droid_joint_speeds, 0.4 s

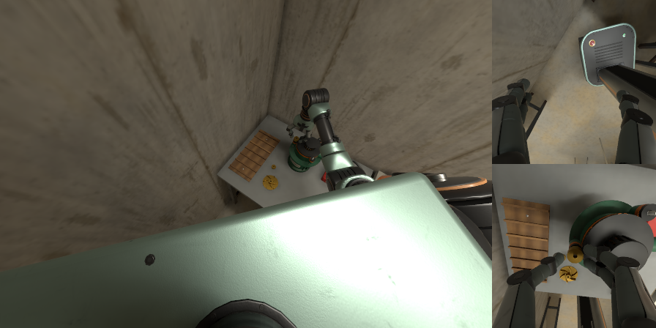R joints 18 19 83 19 -102 125, 509 -364 202, 0 1 -100, -61 -79 0, 28, tips 0 -23 145, 12 22 146, -12 22 147. L joints -58 10 116 6 -58 80, 70 275 53, 0 0 -100, -27 -96 0, 126, tips 0 75 146, 12 -74 147, -12 -74 147. Torso joints 907. Base. Camera 112 -15 867, 42 -10 -90, -23 -97 0

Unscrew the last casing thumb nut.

[-0.01, 0.00, -0.04, 0.00, 0.06, 1.57, 0.77, 0.000, 0.000, 0.000, 0.000, 0.003, 0.001, 0.000, 0.000, 0.000, 0.00, 0.00, 0.00, 0.00, 0.00, 0.00, 0.00, 0.000, 0.000, 0.000, 0.000, 0.000, 0.000, 0.000, 0.000, 0.000, 0.000, 0.000, 0.000, 0.000]
